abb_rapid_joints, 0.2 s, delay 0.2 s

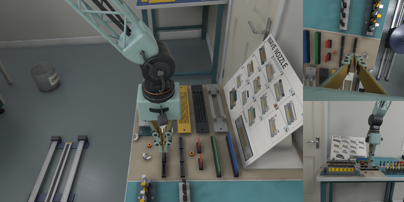R joints -14 50 97 0 32 -76, 825 201 70, 0 0 -100, -100 0 0, 2. Torso joints 223. Camera 868 -335 766, -9 73 -67, 100 4 -9
MoveAbsJ [-14.1,50.3,97.1,0.4,32.5,-76.4], vmax, fine, tool0;
g_MoveTo 1.9;
Set_torso [223.0];

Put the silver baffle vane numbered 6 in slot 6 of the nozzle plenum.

MoveAbsJ [-14.8,45.5,97.4,0.4,36.1,-61.4], vmax, fine, tool0;
g_MoveTo 0.0;
